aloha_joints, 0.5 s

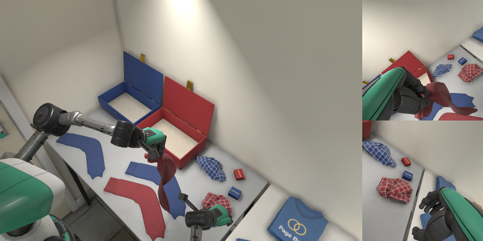R joints 67 76 -58 113 57 -69 49, 531 -340 157, 0 0 -100, 99 -17 0, 40, tips 15 19 124, 21 74 125, 4 74 125, -13 74 122, -28 77 109. L joints 128 4 -81 79 80 -98 75, 485 -102 419, 1 1 -100, -100 -3 -1, 0, tips 15 -37 125, 22 -52 126, 1 -50 126, -12 -47 122, -28 -49 109. Torso joints 229. Base. Camera 116 -561 1205, 50 47 -73, 67 -74 -1
[2.231, 0.074, -1.417, 1.380, 1.403, -1.710, 1.304, 0.00, 0.015, -0.037, 0.125, 0.022, -0.052, 0.126, 0.001, -0.050, 0.126, -0.012, -0.047, 0.122, -0.028, -0.049, 0.109, 1.166, 1.327, -1.006, 1.972, 0.999, -1.197, 0.850, 0.42, 0.015, 0.019, 0.124, 0.021, 0.074, 0.125, 0.004, 0.074, 0.125, -0.013, 0.074, 0.122, -0.028, 0.077, 0.109, 0.229, 0.000, 0.000, 0.000]

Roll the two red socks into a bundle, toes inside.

[2.231, 0.075, -1.416, 1.380, 1.403, -1.710, 1.303, 0.00, 0.019, -0.074, 0.107, 0.019, -0.031, 0.116, 0.004, -0.040, 0.120, -0.012, -0.047, 0.122, -0.028, -0.050, 0.109, 1.166, 1.327, -1.006, 1.972, 0.998, -1.197, 0.850, 0.42, 0.015, 0.018, 0.124, 0.021, 0.075, 0.125, 0.004, 0.075, 0.125, -0.012, 0.075, 0.122, -0.028, 0.077, 0.109, 0.229, 0.000, 0.000, 0.000]
